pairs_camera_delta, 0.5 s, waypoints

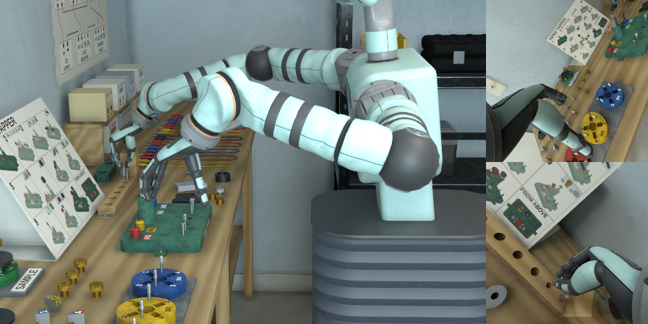R -314 4 2127, 1 97 25, -100 0 5, 3, tips 13 30 105, 20 44 105, 5 46 105. L -108 57 1321, 1 97 26, 91 9 -40, 81, tips 13 10 103, 18 -89 104, 3 -90 105. Base. Camera 617, -1 -97 -26

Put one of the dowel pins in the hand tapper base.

R: position x=+41 y=-30 z=-92 rotation rx=+0.1 ry=-9.4 rz=-2.2 grip=-3 thumb thumb_x=+0 thumb_y=+4 thumb_z=-1 index index_x=+0 index_y=-2 index_z=-1 middle middle_x=+0 middle_y=-2 middle_z=-1 | L: position x=+0 y=+0 z=+0 thumb thumb_x=+0 thumb_y=+0 thumb_z=+0 | base forward=+0 left=+0 turn_left=+0.0
